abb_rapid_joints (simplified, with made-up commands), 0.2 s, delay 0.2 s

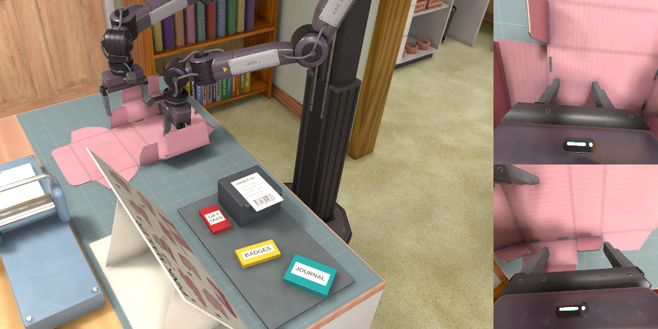R joints 35 3 -12 47 -46 -79 -38, 578 -156 926, -1 -3 -100, 100 2 -1, 107. L joints 19 -6 -32 60 -1 -73 34, 507 1 876, 14 1 -99, 2 -100 0, 62. Torso joints 945. Base. Camera 974 1058 1711, -44 -64 -63, -84 55 4
T_ROB_R: MoveAbsJ [35.2,3.3,-12.3,47.2,-45.9,-78.7,-37.8], v10, fine, tool0;
T_ROB_R: g_MoveTo 107.1;
T_ROB_L: MoveAbsJ [18.5,-6.3,-32.2,60.1,-0.5,-72.7,34.1], v10, fine, tool0;
T_ROB_L: g_MoveTo 62.0;
Set_torso [945.3];
Set_base [0.0,0.0,0.0];

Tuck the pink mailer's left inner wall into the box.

T_ROB_R: MoveAbsJ [31.1,1.5,-6.1,53.8,-52.0,-86.4,-35.1], v150, fine, tool0;
T_ROB_R: g_MoveTo 107.6;
T_ROB_L: MoveAbsJ [19.3,-6.5,-33.4,56.7,0.3,-70.4,34.6], v80, fine, tool0;
T_ROB_L: g_MoveTo 62.3;
Set_torso [944.0];
Set_base [0.0,-0.1,0.0];
